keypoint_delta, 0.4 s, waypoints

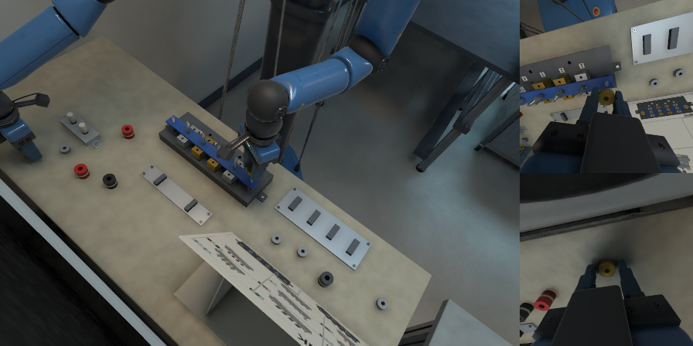R -494 768 510, 0 100 0, -78 0 63, 43. L 71 662 433, 0 100 0, 47 0 -88, 29. Base. Camera 1588, 11 84 53, 99 -13 0

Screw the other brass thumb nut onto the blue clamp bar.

R500504501481500515518500485 L501500500494500509503499493
